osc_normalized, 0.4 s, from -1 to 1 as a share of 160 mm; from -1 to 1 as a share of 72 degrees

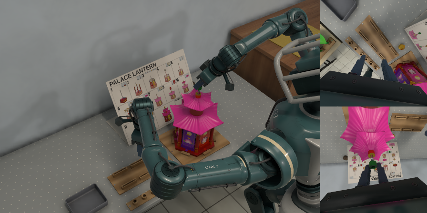R 440 72 318, 50 6 -86, -11 99 0, 20. L 441 362 173, 0 0 -100, 46 -89 0, 47. Base. Camera -202 918 1175, 52 -52 -68, -69 -72 2

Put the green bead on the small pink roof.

[0.007, -0.002, -0.062, 0.000, 0.000, 0.000, 1.00, 0.000, 0.000, 0.000, 0.000, 0.000, 0.000, 0.15, 0.000, 0.000, 0.000]
